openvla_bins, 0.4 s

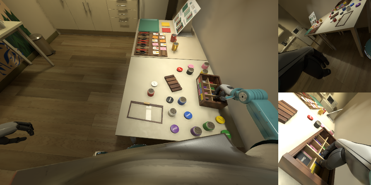R 515 23 658, 5 50 87, 20 -86 48, 0, tips 15 38 124, 24 53 125, 7 52 125. L -509 195 445, 0 54 84, -52 72 -46, 12, tips 15 -33 124, 24 -60 125, 6 -61 125. Base. Head -9 57. Camera 620, 0 -54 -84

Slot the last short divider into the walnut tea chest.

129 129 129 130 125 130 0 128 128 128 128 128 128 128 128 128 128 128 128 128 128 128 33 128 128 128 128 128 128 128 128 128 128 128 128 128 128
